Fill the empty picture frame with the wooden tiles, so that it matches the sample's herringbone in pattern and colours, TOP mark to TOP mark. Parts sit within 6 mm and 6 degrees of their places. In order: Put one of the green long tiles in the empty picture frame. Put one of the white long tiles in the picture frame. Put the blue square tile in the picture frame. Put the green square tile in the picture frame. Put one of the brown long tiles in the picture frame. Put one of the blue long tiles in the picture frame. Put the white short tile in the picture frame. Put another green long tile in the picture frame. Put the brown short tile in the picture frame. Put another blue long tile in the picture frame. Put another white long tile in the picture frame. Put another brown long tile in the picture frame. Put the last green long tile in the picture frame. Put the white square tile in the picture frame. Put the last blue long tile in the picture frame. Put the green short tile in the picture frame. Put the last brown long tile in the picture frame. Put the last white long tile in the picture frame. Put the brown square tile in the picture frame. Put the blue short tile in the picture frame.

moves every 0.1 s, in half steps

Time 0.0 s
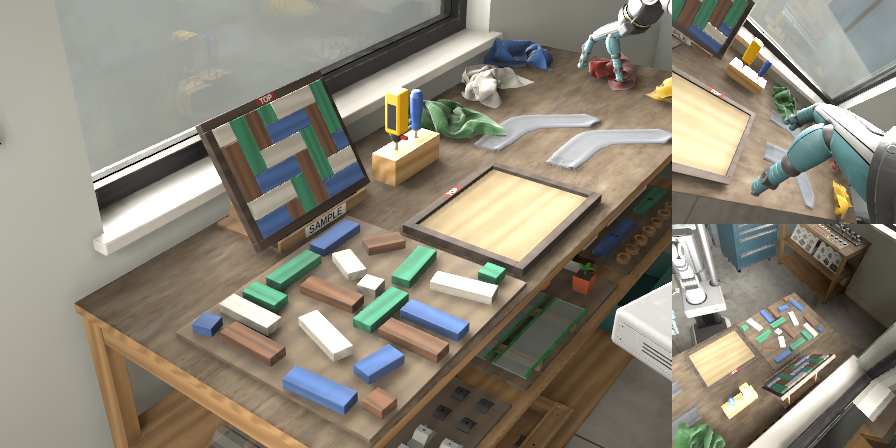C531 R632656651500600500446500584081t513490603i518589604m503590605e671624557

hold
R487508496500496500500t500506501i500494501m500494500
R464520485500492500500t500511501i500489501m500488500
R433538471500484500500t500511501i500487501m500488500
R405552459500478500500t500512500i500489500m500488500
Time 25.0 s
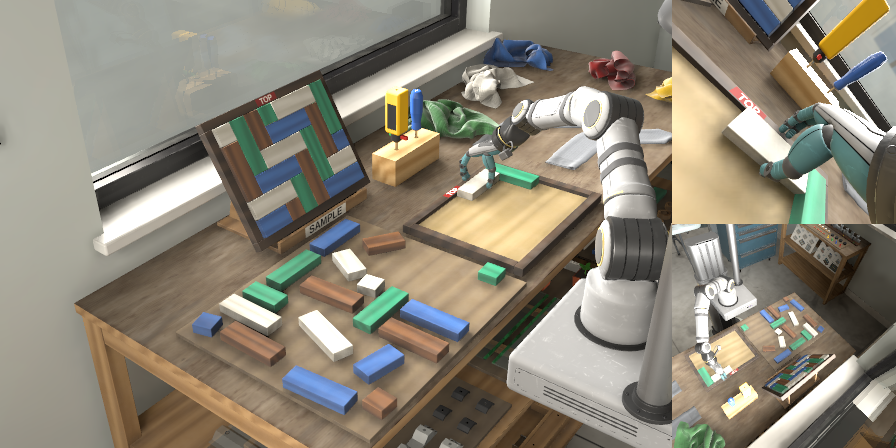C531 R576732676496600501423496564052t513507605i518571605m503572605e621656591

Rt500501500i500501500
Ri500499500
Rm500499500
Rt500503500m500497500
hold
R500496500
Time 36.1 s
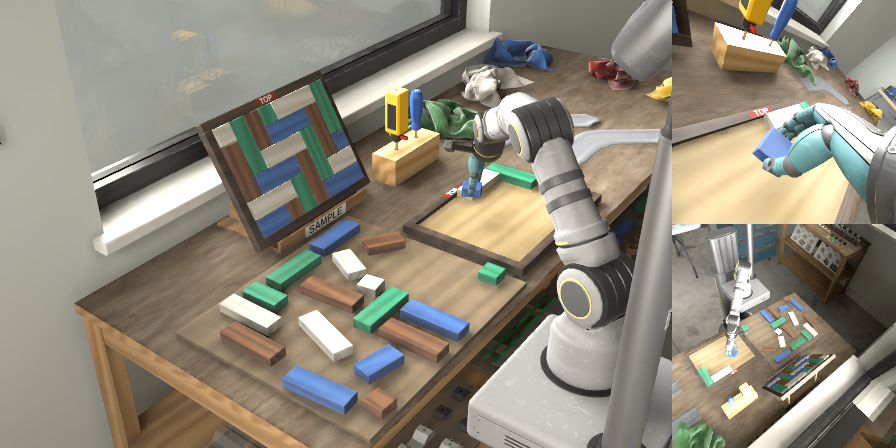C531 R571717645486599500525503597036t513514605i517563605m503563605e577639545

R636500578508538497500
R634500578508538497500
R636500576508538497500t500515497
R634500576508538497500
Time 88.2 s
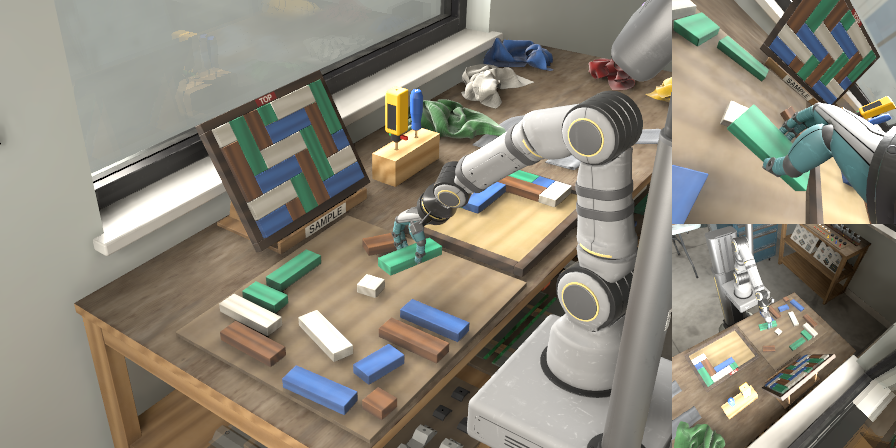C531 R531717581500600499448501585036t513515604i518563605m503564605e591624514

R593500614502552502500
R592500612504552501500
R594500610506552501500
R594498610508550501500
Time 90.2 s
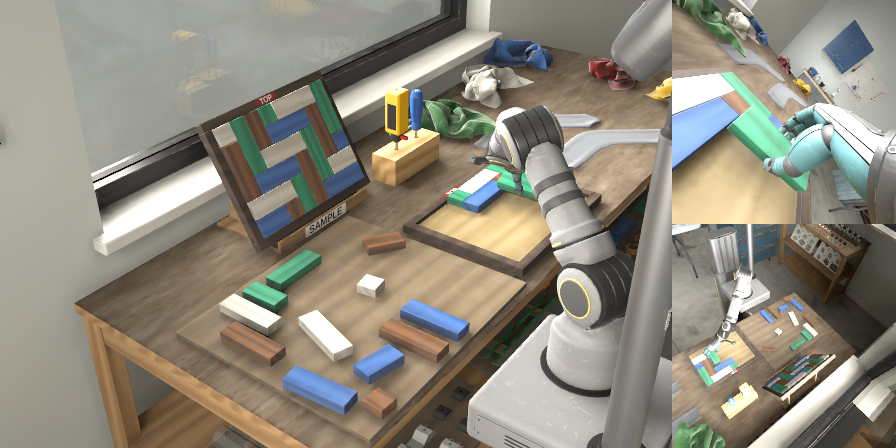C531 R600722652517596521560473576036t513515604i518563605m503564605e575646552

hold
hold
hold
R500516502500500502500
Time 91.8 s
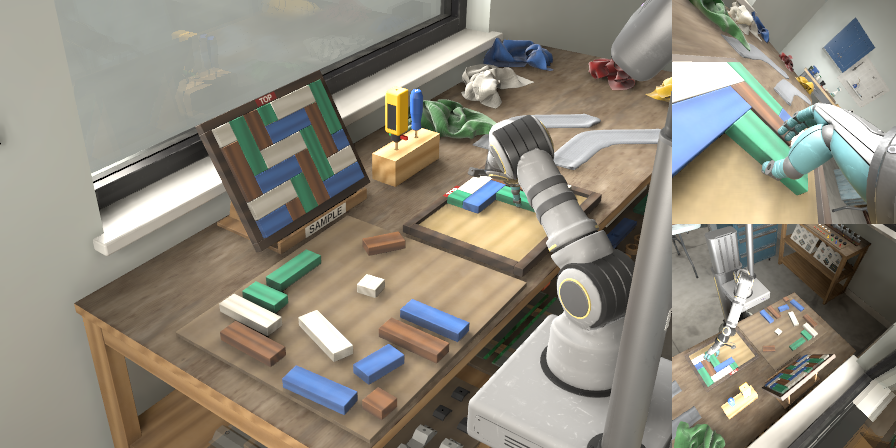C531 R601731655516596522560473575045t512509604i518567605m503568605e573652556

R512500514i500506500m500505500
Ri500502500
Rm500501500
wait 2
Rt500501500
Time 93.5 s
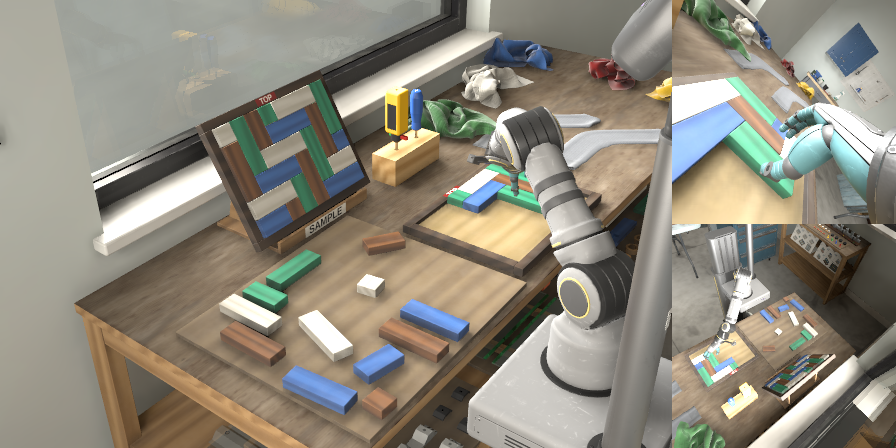C531 R597721653513597522556475579051t513508604i518572605m503572605e576647553

R383474443489460506500e506446445
R372490437489456506500e503454449
R368496435488454504500e501462451
R366498434488454504500e504468457
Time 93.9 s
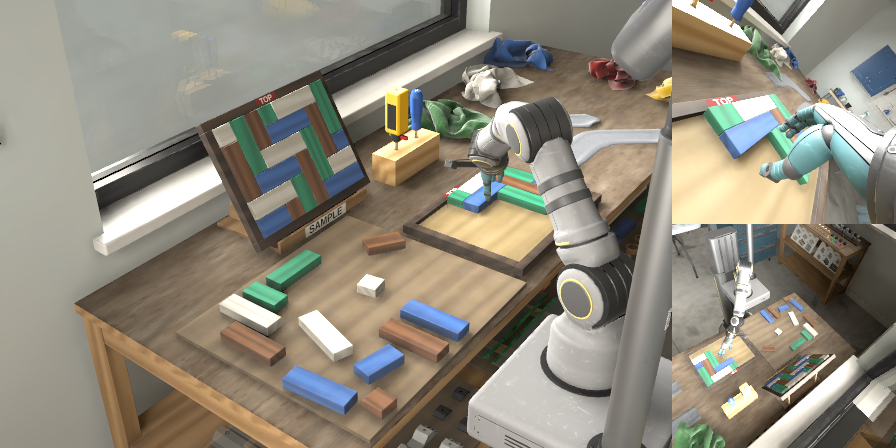C531 R577719644506598518536481591052t513507604i518572605m503572605e577639545

R366498434486454504500
R366498434486456504500
R366498434486454502500
R366500434486454502500
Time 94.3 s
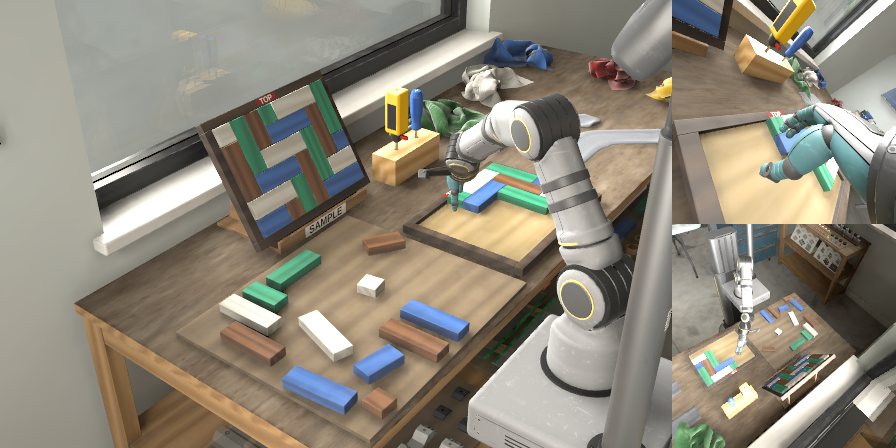C531 R556719633501599512513488598052t513507604i518572605m503572605e577635539

R366500436486454500500
R366500436488454500500
R366500436488454500500
R366504436488454500500
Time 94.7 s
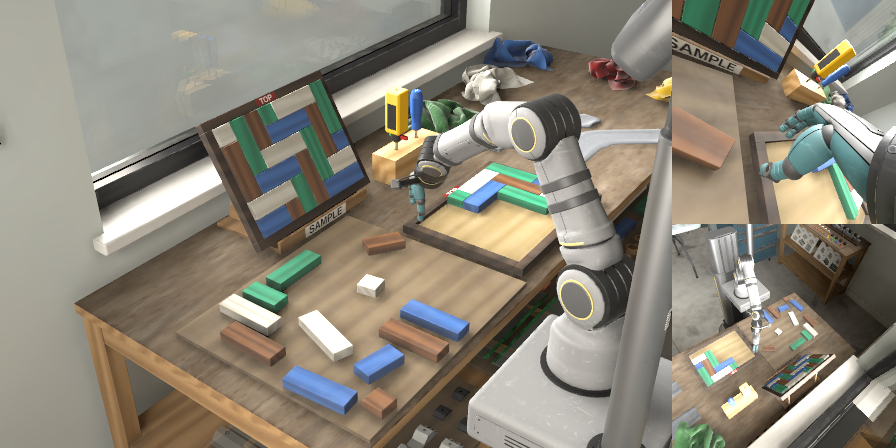C531 R535719623500600506489494599052t513507604i518572605m503572605e577634537

R374512439488458500500
R401528453490466499500
R435542469494478499500
R466540485
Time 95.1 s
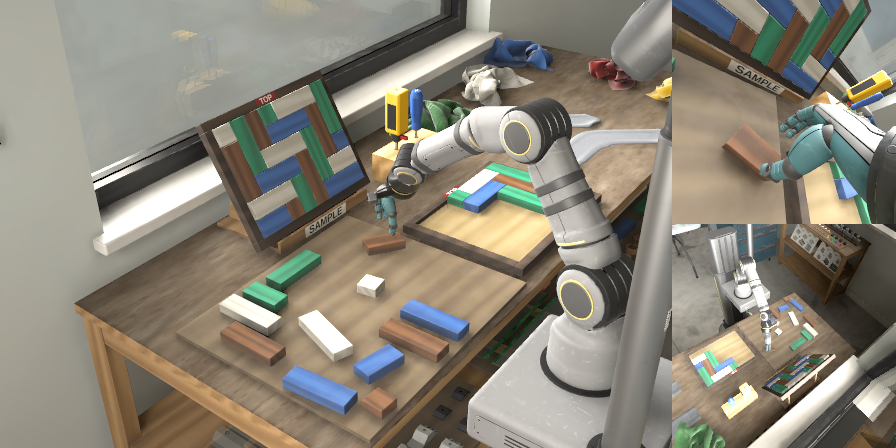C531 R520724616500600501471499596052t513507604i518572605m503572605e574636539

hold
hold
R500502500
hold
hold
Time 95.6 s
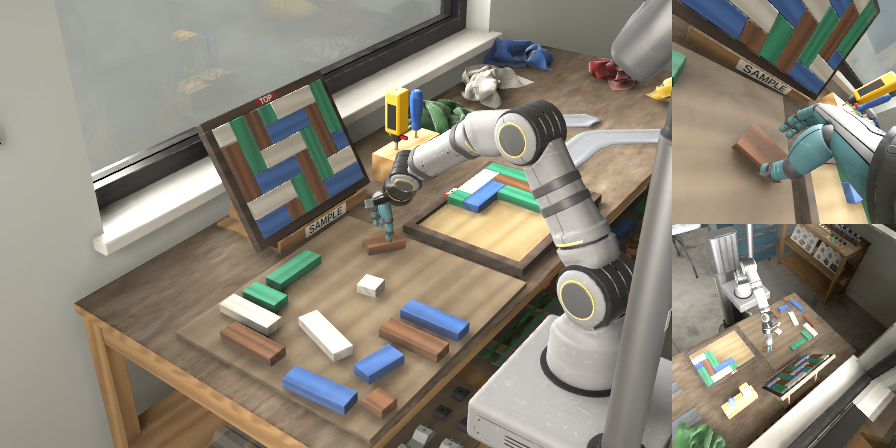C531 R518726615500600500470500595052t513507604i518572605m503572605e572638540

R502512500
R502526500
R502536500
R502536500t500503500i500497500m500497500
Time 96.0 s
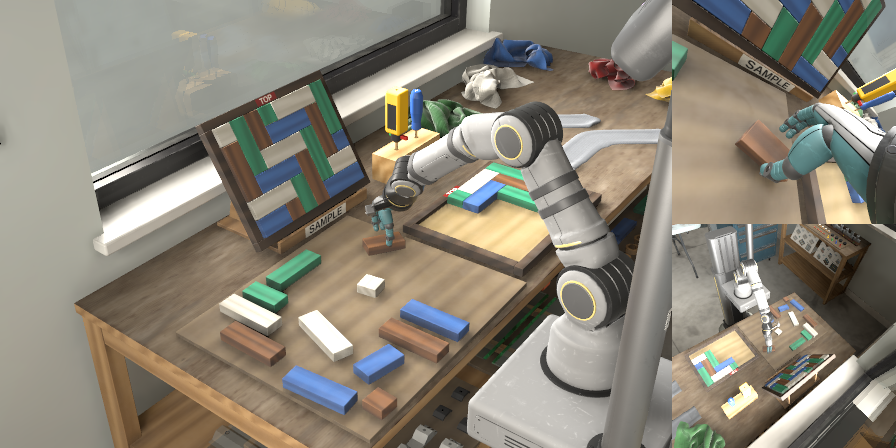C531 R519730615500600500470500595052t513507604i518572605m503572605e571639540

R500526502t500509500i500492500m500492500
R500516500t500504500i500494500m500494500
Rt500505500i500497500m500499500
Rt500510499i500495499m501498499
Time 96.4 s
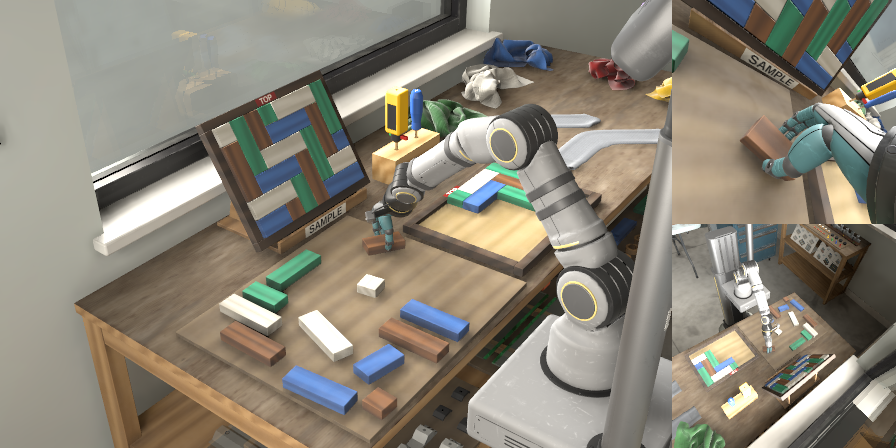C531 R519732615500600500470500595040t513513604i518566605m503567605e569640541

Rt501515498i500492499m501496499
Rt501513498i500492499
Rt501513498i499490499m500495500
hold
R500496502m500495499
R500476502
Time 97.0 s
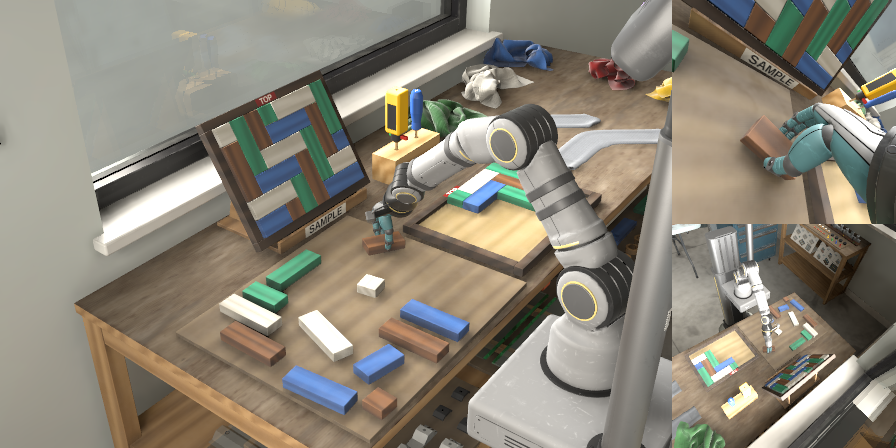C531 R519732615500600500470500595037t513516605i517564605m504565605e569640541

R502452502500502500500
R511420507500508500500
R522406513502514502500
R538422527506526501500
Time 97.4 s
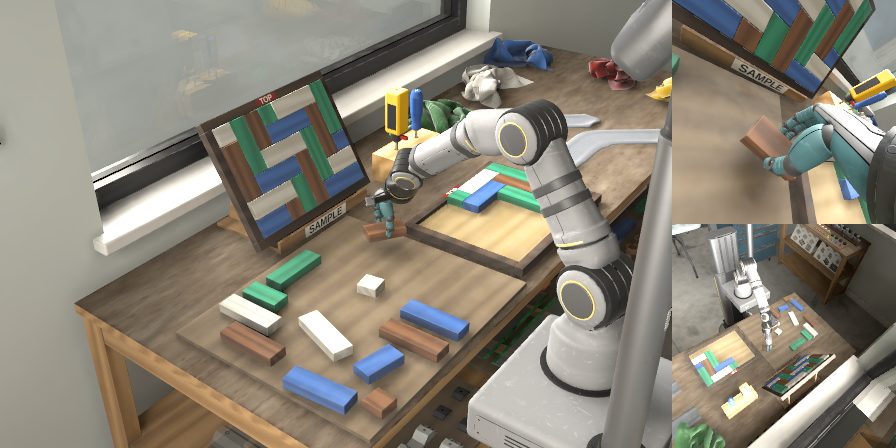C531 R520723616500600501473499596036t513515605i517564605m504565605e573637539

R554452537508536503500e512486486
R565478544512542500500e499496492
R569492547512546502500
R571498547514546500500
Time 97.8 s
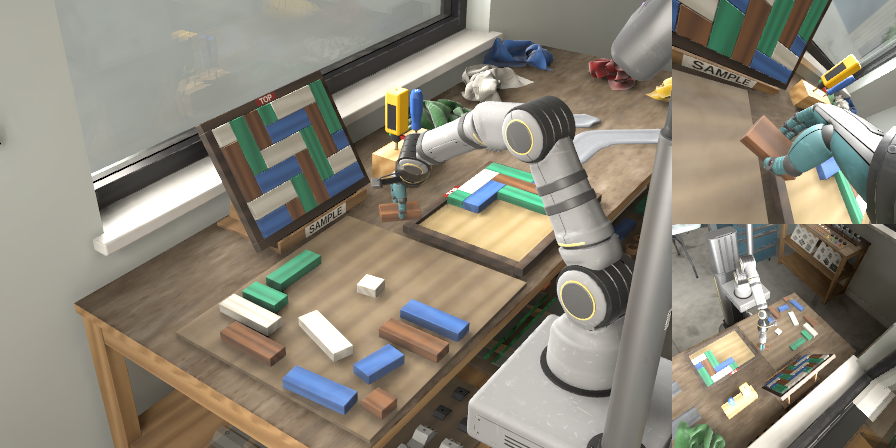C531 R529717622499600506493494600036t513515605i517564605m504565605e574635537

R571500549514548500500
R569500549514548498500
R569500549514548498500
R569500549514548496500
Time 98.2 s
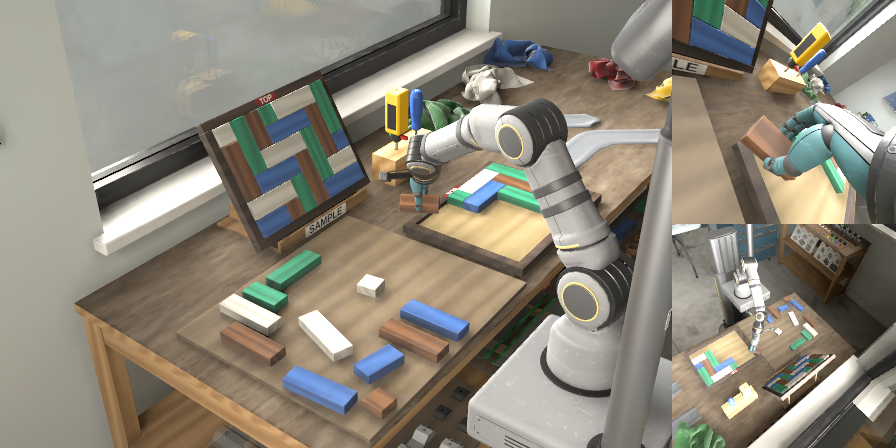C531 R540717630502599513519487597036t513515605i517564605m504565605e571637538

R569500549514548496500
R570500551513548494500
R569500549513548494500
R569502549511548492500
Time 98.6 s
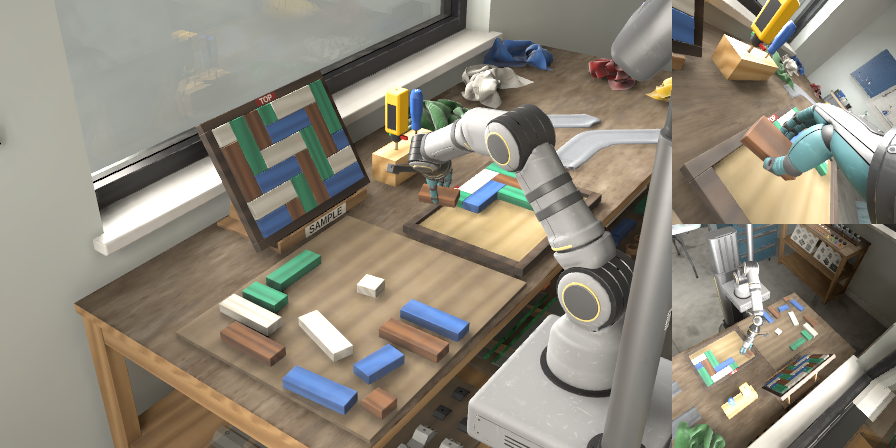C531 R551717638509598519543479588036t513515605i517564605m504565605e568641541

R567508545511544492500
R554526537509536495500
R536540525505524495500
R520538513
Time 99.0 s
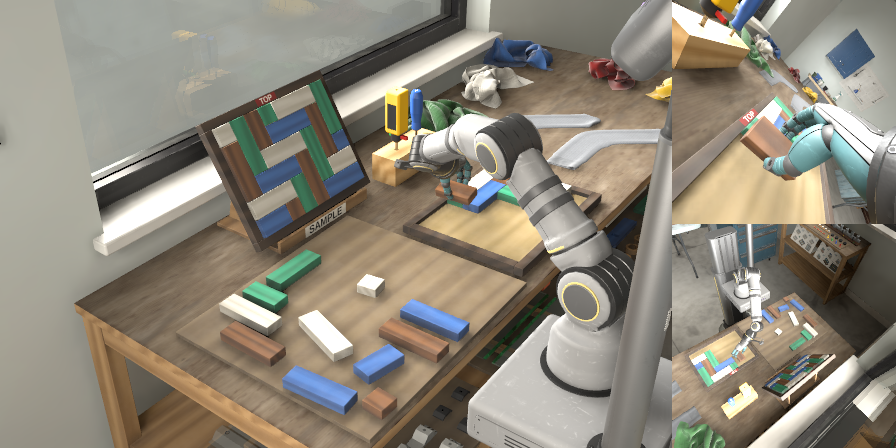C531 R560720644516596521560474576036t513515605i517564605m504565605e565647546

R509524507502506498500
hold
hold
hold
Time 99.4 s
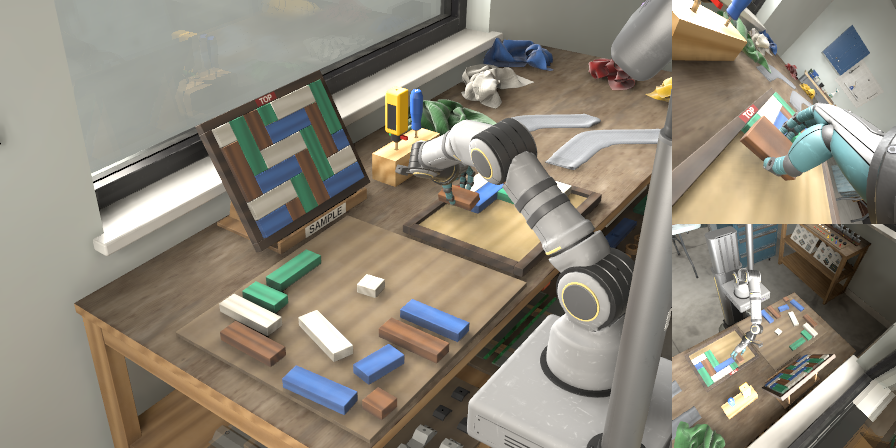C531 R561723645517596521561473574036t513515605i517564605m504565605e564649548

hold
R500514500500500502500
R500528500501500504500
R496538503
R495536505
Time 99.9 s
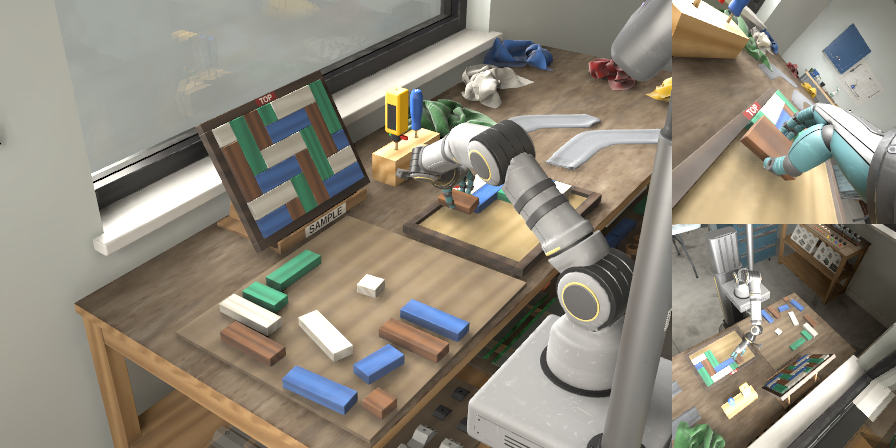C531 R561726645516596521562473574036t513515605i517564605m504565605e563651548

R495528505
R495520505t501510498i500493499m499497499
R496512503t500503500i500498500m500499500
R498508502t500499500i500501500m500501500
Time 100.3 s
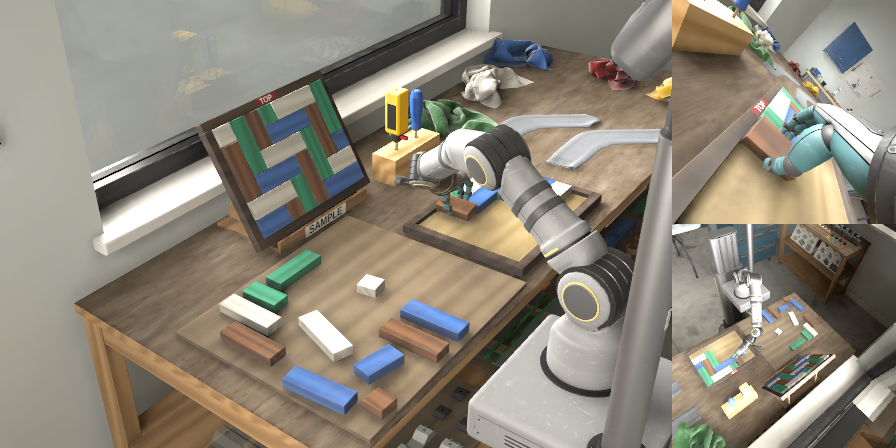C531 R560730645516596522562473574037t512515605i517564606m503565605e562653550

R500504502t500499500i500501500m501501500
R503500504t500499500i500502500m500502500
R507498509t500498500i500502500m500503500
R510498513t501494500i500505500m500506500
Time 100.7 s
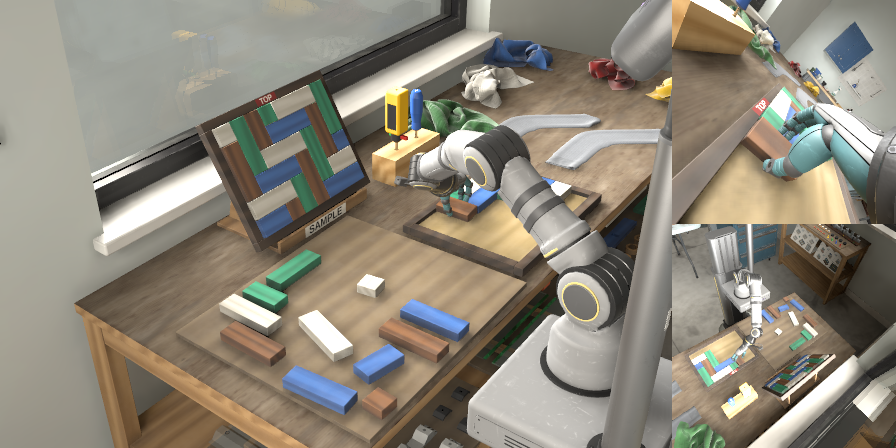C531 R561731646516596522562473574041t512513605i517567606m503567605e562654550

R512498514m500504500
R512500514m500502500
Rt500499500
hold
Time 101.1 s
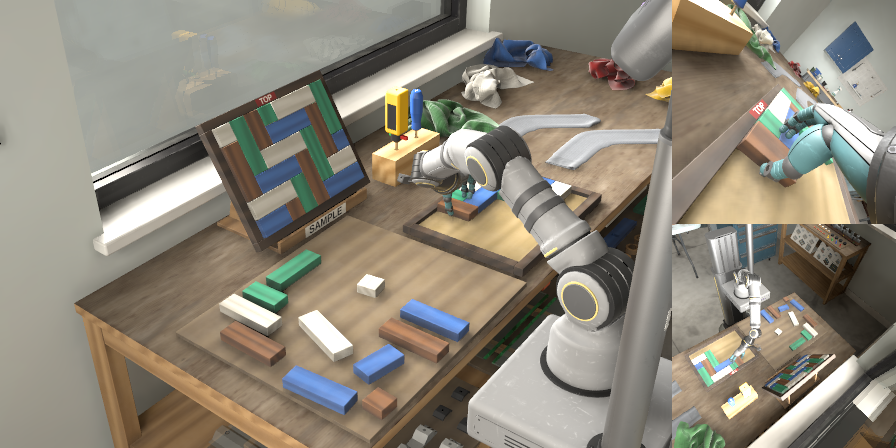C531 R562730648516596522562473574051t513508605i517571606m504571605e563654551

hold
hold
R500476500
R497452492i500501500m500501500
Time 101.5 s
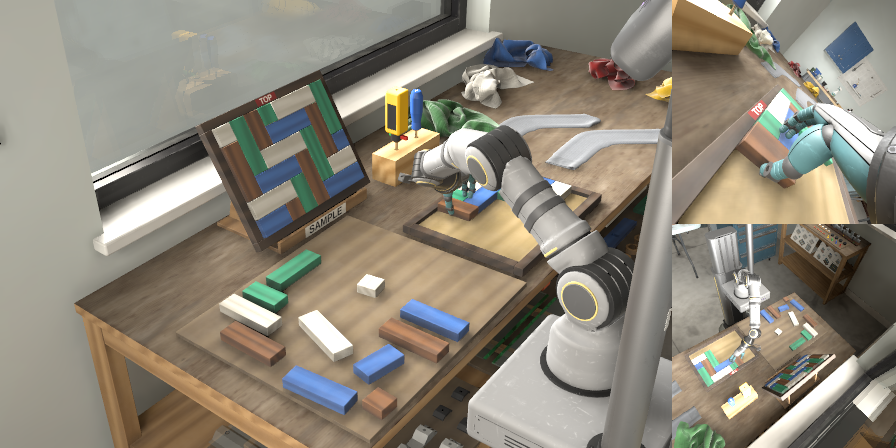C531 R562729648516596522562473574051t513507605i517571606m504571605e563654551

R489434465496500501500e520448469
R483434434494500501500t500500499
R474452401490500501500t500499500
R469474377488500502500t500499500
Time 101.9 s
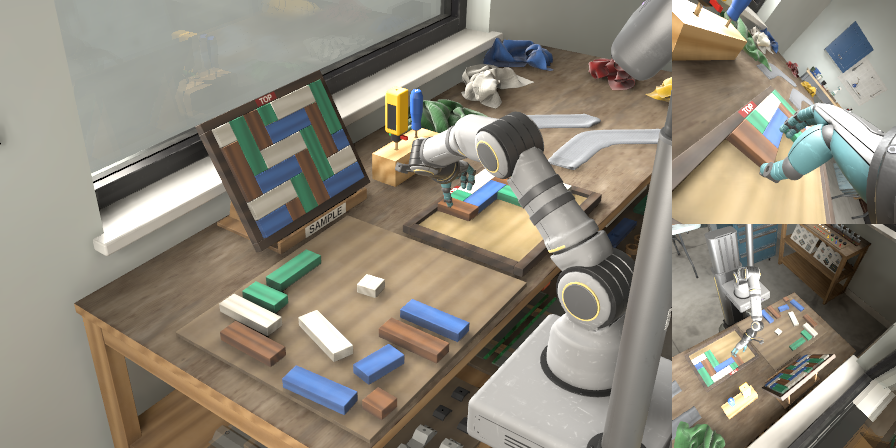C531 R560720638515597519562476575052t513507604i517571606m503572605e565645545

R467490365486500502500
R466496359486500502500
R466498357486500502500
R466500357486500502500
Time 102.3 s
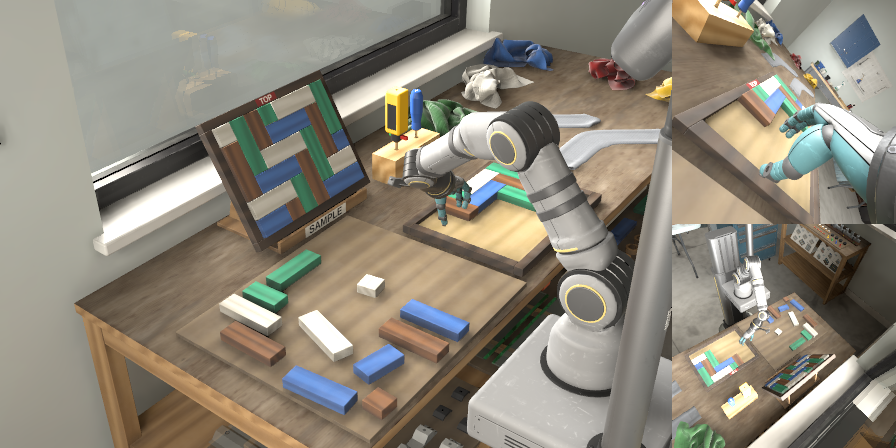C531 R554719616513598513562482576052t513507604i517572606m503572605e568636534

R466500357486500502500
R466500357486500500500
R466500357486500500500
R466500357484500500500
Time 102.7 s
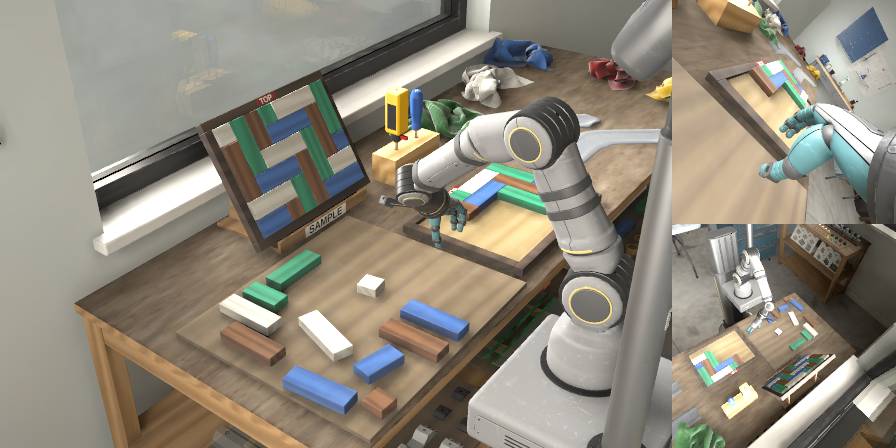C531 R549719594513599506562487578052t513507604i517572606m503572605e572630524

R466500357484500502500
R466500357484500502500
R466500357486500502500
R466500357486500500500
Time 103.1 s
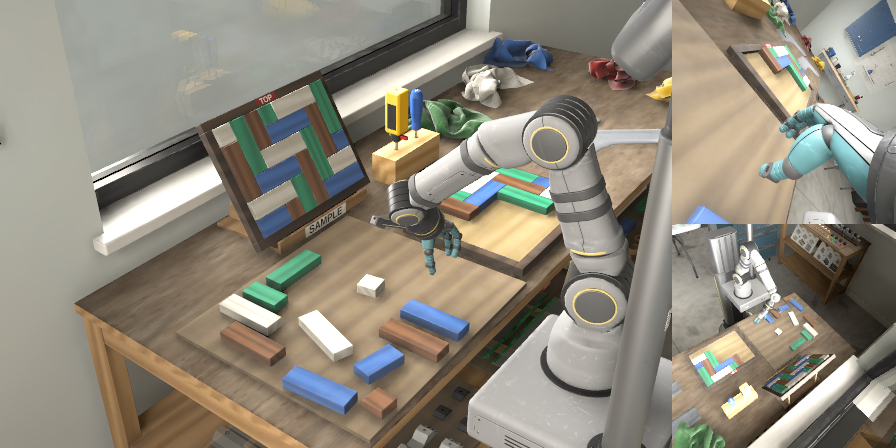C531 R544719571511599499561494579052t513507604i517572606m503572605e577627517

R466506359486500500500
R469516367486500500500
R476532396
R484546431492500501500
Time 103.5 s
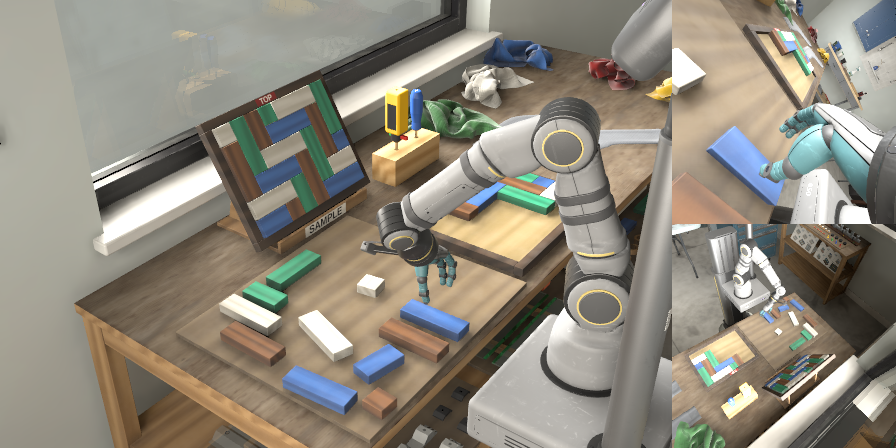C531 R539722552511599493561498579052t513507604i517572606m503572605e578626513

R493540465
hold
R499510496
hold
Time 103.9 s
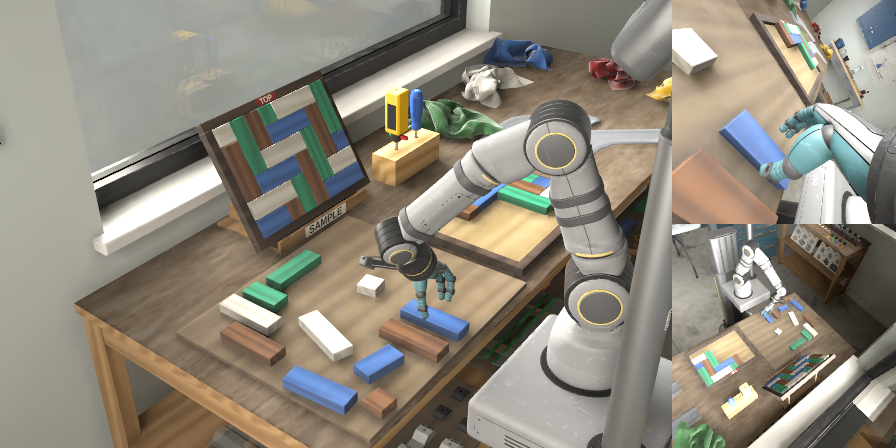C531 R538726549511599492561500579052t513507604i517572606m503572605e576627513

hold
hold
R500512500
R502524500
R502534500
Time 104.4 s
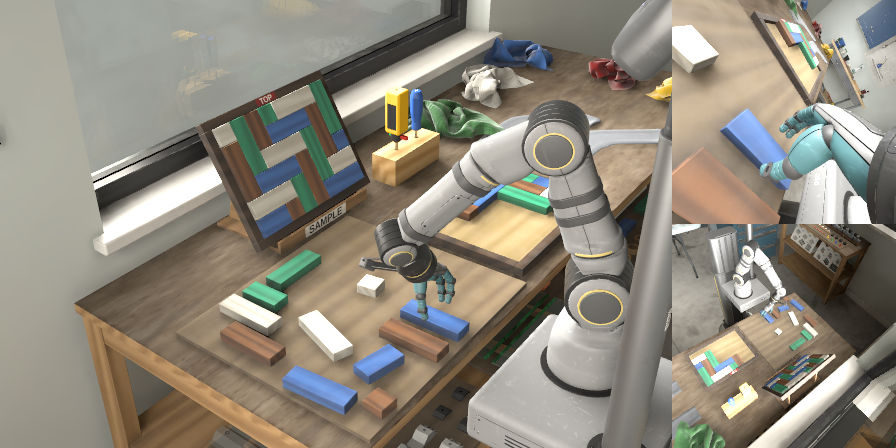C531 R538728549511599492561500579052t513507604i517572606m503572605e575627513

R502536500t500503500i500498500m500497500
R502528500t500508500i500493500m500492500
Rt500512500i500489500m500488500
Rt500502500i500499500m500499500
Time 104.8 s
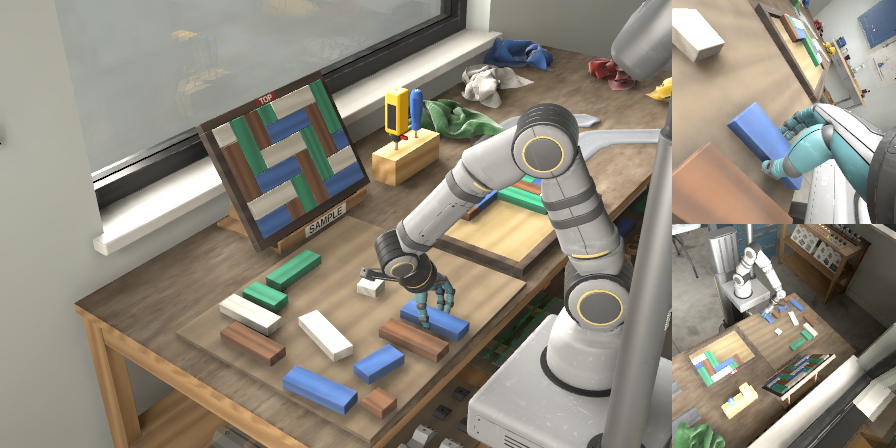C531 R539732549511599492561500579040t513513605i517565606m504565605e571629514

R500502502t500505499i500498499m500500499
Rt501511498i500495499m500498499
Rt501513498i500492499m500496499
hold
Rt501513498i500491499m500494499
R500496502
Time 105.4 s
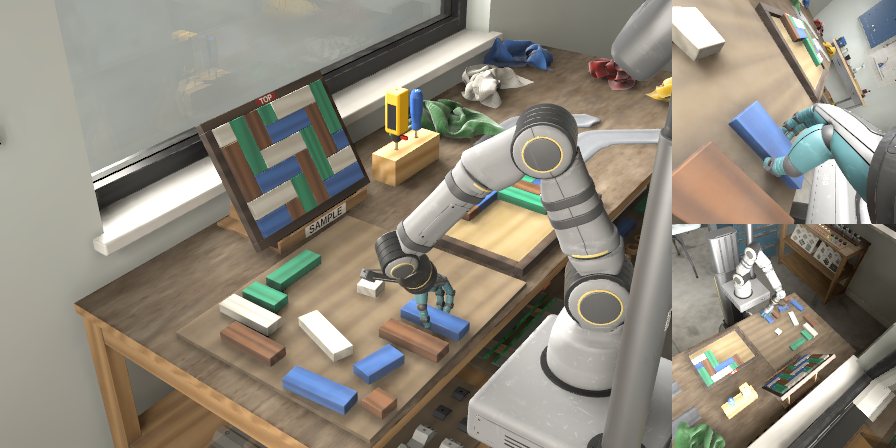C531 R539733549511599492561500579037t513515604i518564605m503565605e571629514

R500476502
R501448504
R508418517498498500500
R519404538498494500500
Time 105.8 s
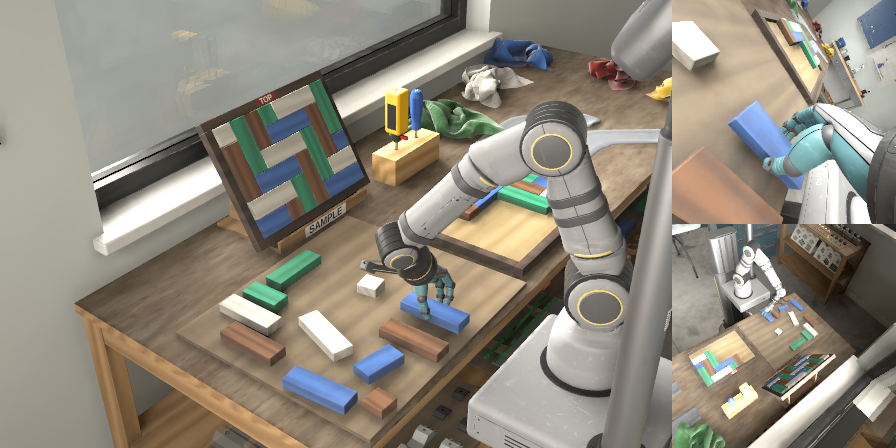C531 R539727549511599492561500579036t513515604i518564605m503564605e576627513

R536422572498490500500
R552452600498484500500
R563480620498482500500
R568494630498478500500
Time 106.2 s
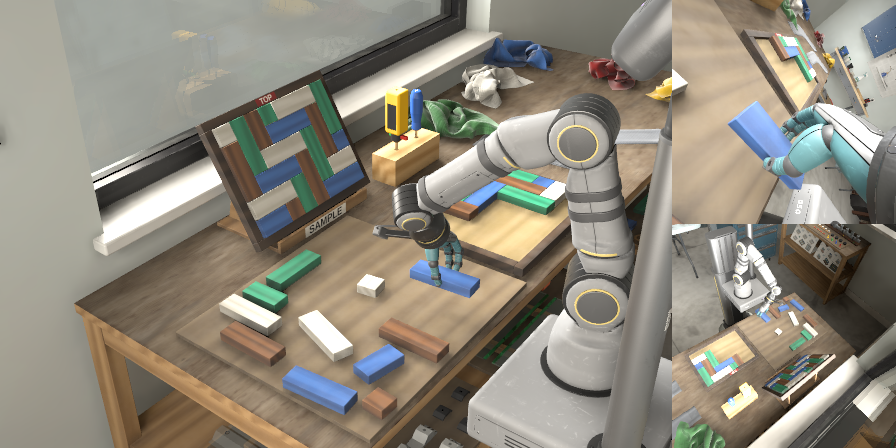C531 R545717562511599491555502583036t513515604i518564605m503564605e585625513

R573498631500476500500
R575500631500474502500
R578500628502470500500
R580500626502468500500
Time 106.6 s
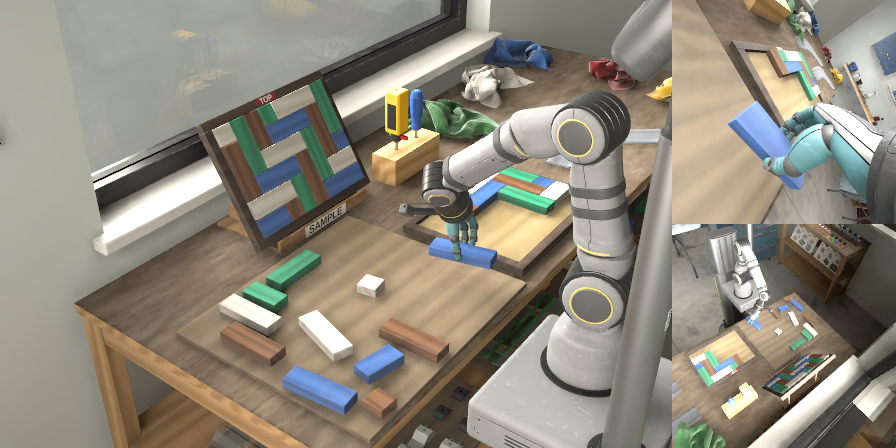C531 R557717582511599491544503590036t513515604i518564605m503564605e587624515

R584500624504464499500
R585500621504462499500
R591498619506458499500
R595498616508454499500
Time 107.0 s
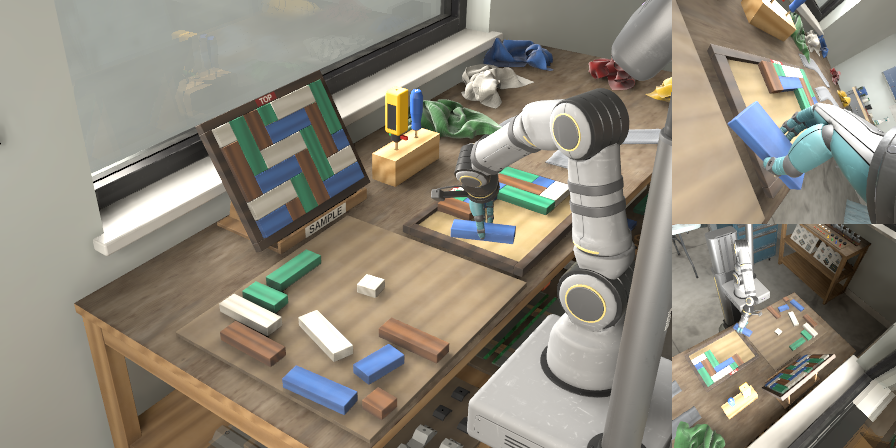C531 R570717601513599495525502597036t513515604i518564605m503564605e588625519

R594498610510450501500
R593500600510450501500
R585500587512454500500
R577498574512458500500
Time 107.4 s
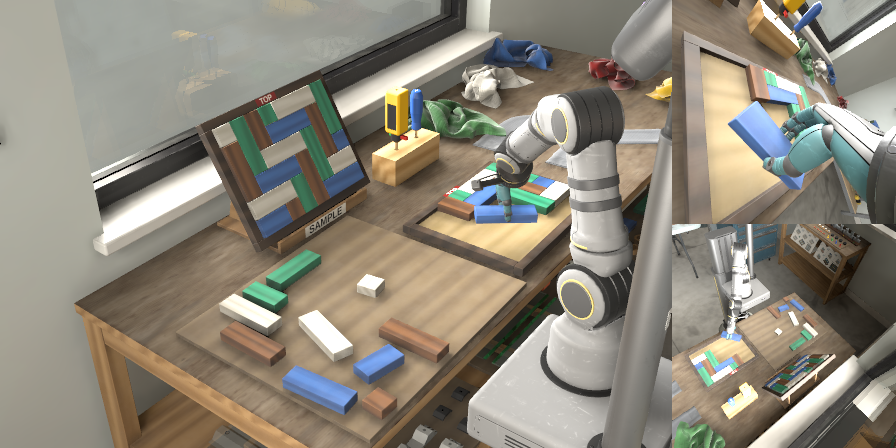C531 R584717617513599502499499600036t513515604i518564605m503564605e589626526

R571498563512462500500
R566498553510464501500
R561498548510464501500
R561498546510462503500e609524527
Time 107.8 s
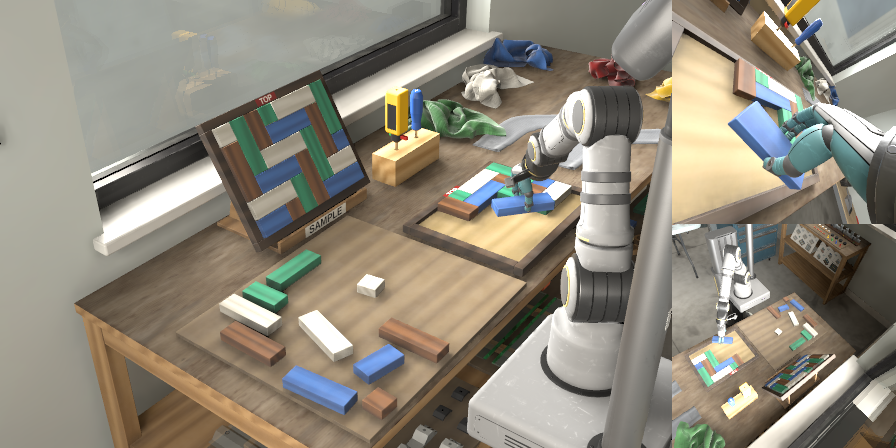C531 R594718626512599509479494598036t513515604i518564605m503564605e600628532

R567496549511458505500
R574494552513454504500
R580494556513450506500
R585492557515450506500
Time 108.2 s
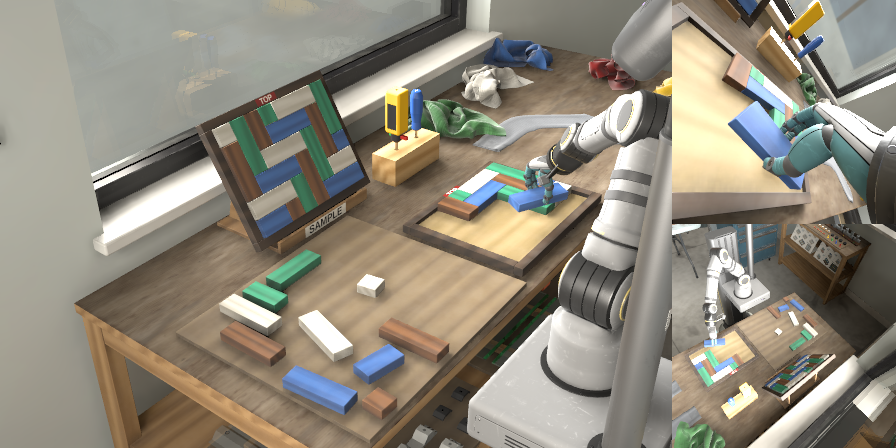C531 R604718634507598516457489590036t513515604i518564605m503564605e620635536

R587494559513450508500
R587496557513450508500
R585500557511450509500
R578510550509454509500t500514497
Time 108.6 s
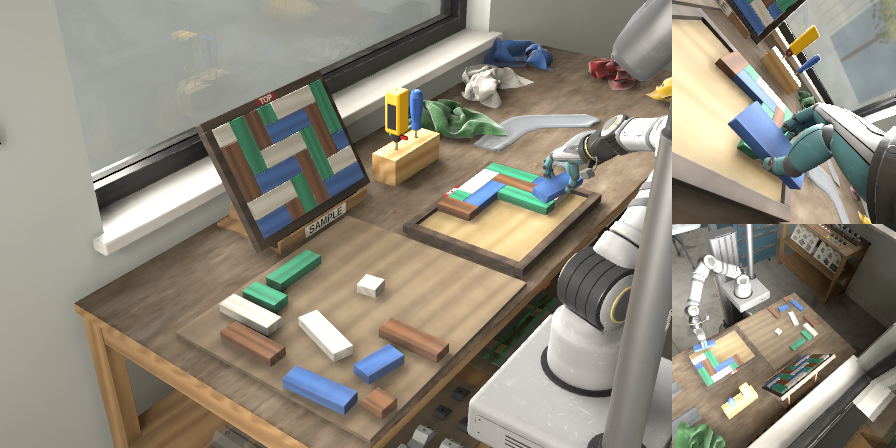C531 R617717643497597523435481573036t513515604i518564605m503564605e638650541

R560530538507464505500
R539542523505478503500
R518536512502488502500
hold
